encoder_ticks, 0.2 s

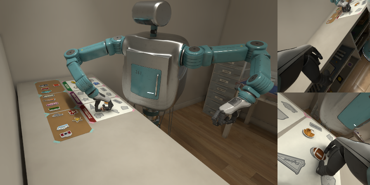R joints 75 50 -92 112 105 -71 -87, 319 -166 -4, 0 0 -100, -79 61 0, 17, tips 16 24 107, 17 67 107, 7 44 71. L joints 79 125 -87 124 125 -47 -59, 273 459 132, 0 0 -100, -77 64 0, 28, tips 16 -17 107, 16 -76 107, 6 -44 75. Torso joints 261. Base. Camera 983 429 535, -80 -44 -41, -51 86 7
2898,2613,997,3323,3240,1235,1052,17,16,24,107,17,67,107,7,44,71,2946,3473,1058,3458,3471,1508,1380,28,16,-17,107,16,-76,107,6,-44,75,261,0,0,2048

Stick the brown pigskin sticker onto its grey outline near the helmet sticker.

2896,2615,996,3324,3240,1236,1050,1,19,45,97,21,46,96,7,44,69,2946,3474,1059,3459,3471,1508,1381,28,17,-17,106,16,-77,107,6,-44,75,261,0,0,2048
